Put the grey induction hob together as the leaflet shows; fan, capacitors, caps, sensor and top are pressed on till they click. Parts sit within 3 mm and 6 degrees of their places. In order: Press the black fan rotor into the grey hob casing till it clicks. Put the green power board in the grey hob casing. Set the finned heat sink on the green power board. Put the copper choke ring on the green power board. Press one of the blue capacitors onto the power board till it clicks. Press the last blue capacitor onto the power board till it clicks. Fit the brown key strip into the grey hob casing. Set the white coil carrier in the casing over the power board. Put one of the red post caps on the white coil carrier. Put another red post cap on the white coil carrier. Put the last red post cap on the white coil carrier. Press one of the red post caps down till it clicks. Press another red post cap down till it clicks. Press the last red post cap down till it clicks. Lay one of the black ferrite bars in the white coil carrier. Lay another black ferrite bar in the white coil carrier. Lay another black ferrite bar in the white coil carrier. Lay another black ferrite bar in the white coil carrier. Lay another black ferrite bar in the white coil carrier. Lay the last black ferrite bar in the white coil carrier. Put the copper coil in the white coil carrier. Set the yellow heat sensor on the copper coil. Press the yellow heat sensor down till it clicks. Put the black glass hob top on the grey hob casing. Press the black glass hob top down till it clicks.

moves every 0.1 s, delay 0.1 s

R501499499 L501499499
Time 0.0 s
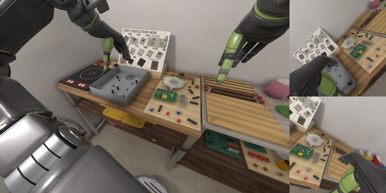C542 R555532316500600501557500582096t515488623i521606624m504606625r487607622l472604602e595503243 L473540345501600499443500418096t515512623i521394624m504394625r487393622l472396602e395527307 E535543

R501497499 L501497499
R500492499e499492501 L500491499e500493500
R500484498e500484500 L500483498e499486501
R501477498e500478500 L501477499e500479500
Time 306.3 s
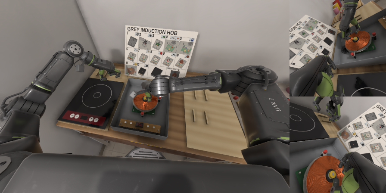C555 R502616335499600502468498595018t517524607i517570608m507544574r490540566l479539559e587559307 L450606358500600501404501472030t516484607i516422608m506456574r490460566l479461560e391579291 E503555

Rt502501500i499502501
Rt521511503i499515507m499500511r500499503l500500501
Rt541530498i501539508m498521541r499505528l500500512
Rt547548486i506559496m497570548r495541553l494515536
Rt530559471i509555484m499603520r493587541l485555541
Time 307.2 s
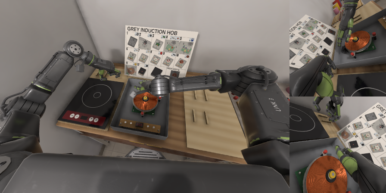C555 R502616336499600502468498595028t560602575i526641600m504648608r483643600l458618590e587559307 L450606358500600501404501472030t516484607i516422608m506457574r490460566l479461560e391579291 E503555

Rt496481512i491452528m499441518r501468518l502489508
Rt483467515i492421525m501406491r505417511l510447514
Rt471457506i496423510m502415458r507404471l517422488
Rt468460495i500451499m501453449r506431452l515436465
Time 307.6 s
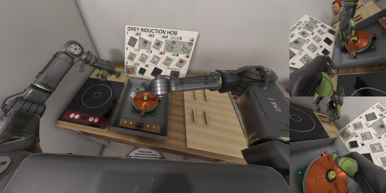C555 R502616335499600502468498595000t545573589i517569629m505556606r487565612l466568602e587559307 L450606358500600501404501472030t516484607i516422608m506457574r490460566l479461560e391579291 E503555

Rt478475494m500487470l511471460
Rt488486494i500496499m501498492l506495480
Rt495497497m501499498r500499493l502499494
R501495498500500502500t497498498i500497499r500501495l501500496
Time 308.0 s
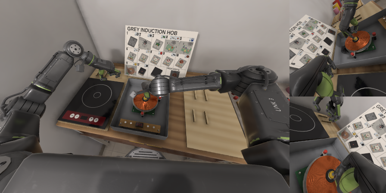C555 R502616335499600502468498595000t523546583i517551626m506544576r490540571l477539563e587559307 L450606358500600501404501472030t516484607i516422608m506457574r490460566l479461560e391579291 E503555

R502486496501499506500t499499499i500497499r500501496
R504484494502499509500t499499499
R505495493501499507500t499499499
R503505493500499505500
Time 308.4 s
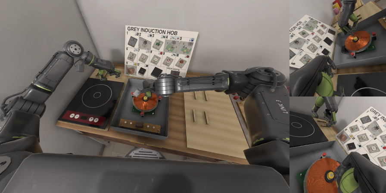C555 R502612334489599503467493594000t522545581i517548625m506543575r490540566l478539560e593559304 L450606358500600501404501472030t516484607i516422608m506457574r490460566l479461560e391579291 E503555

R501506496
R501502498
hold
hold
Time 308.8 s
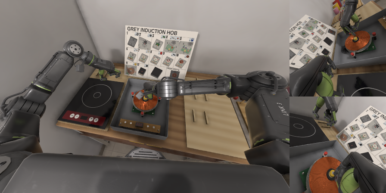C555 R502614333487599503467493594000t521544581i517548624m506543575r490540566l478539560e594561303 L450606358500600501404501472030t516484607i516422608m506457574r490460566l479461560e391579291 E503555

R501499499
R500500501
R500502502
R499502502501501499500e497497503
R499502501e497497503
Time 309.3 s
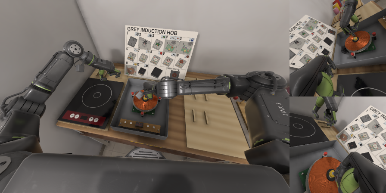C555 R502614334487599503467493594000t521544581i517548624m506543575r490540566l478539560e594561304 L450606358500600501404501472030t516484607i516422608m506457574r490460566l479461560e391579291 E503555

R500503500500500500500e500502500
R501504499e501503499
R502505499e500504499
R501505499
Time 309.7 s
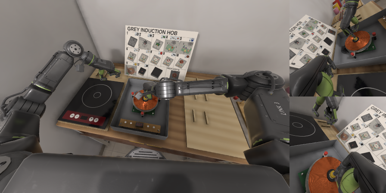C555 R502616334488599504467493594000t521544581i517548624m506543575r490540566l478539560e593561304 L450606358500600501404501472030t516484607i516422608m506457574r490460566l479461560e391579291 E503555

R501505499
R501507498
R502509498
R502511497i500502501
